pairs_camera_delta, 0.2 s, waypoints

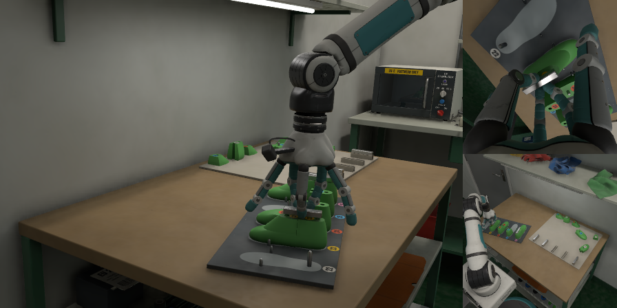R 135 102 895, -4 97 22, 27 -21 94, 11, tips 0 -15 146, 95 -31 143, 8 10 146, -7 10 146, -89 -29 145. Base. Camera 385, 3 -97 -23

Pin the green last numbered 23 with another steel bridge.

position x=-1 y=+4 z=+0 grip=-11 thumb thumb_x=+0 thumb_y=+11 thumb_z=-6 index index_x=+5 index_y=-2 index_z=-4 middle middle_x=-1 middle_y=-8 middle_z=-4 ring ring_x=+2 ring_y=-9 ring_z=-4 little little_x=-1 little_y=+0 little_z=+0 | base forward=+0 left=+0 turn_left=+0.0
